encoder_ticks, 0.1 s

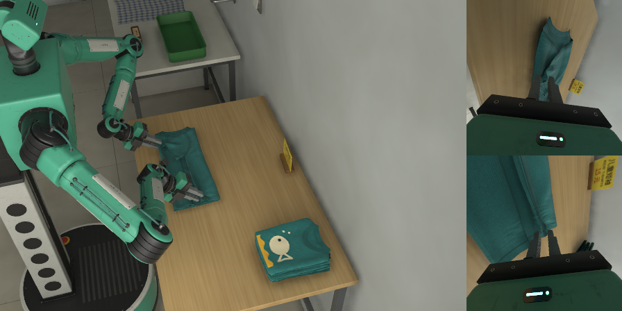R joints 56 48 -103 125 -1 -76 10, 498 -186 38, 73 0 -68, 68 -2 73, 16. L joints 62 33 -124 132 -10 -98 27, 404 129 41, 79 0 -61, 61 -1 79, 16. Torso joints 676. Base. Camera 319 -1431 1438, 18 70 -69, 96 -27 -3
2689,2596,872,3468,2041,1181,2162,16,2755,2427,632,3546,1939,932,2353,16,676,0,0,2048

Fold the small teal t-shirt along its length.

2705,2611,882,3500,2108,1172,2138,21,2758,2434,653,3579,1996,929,2340,20,677,0,0,2048
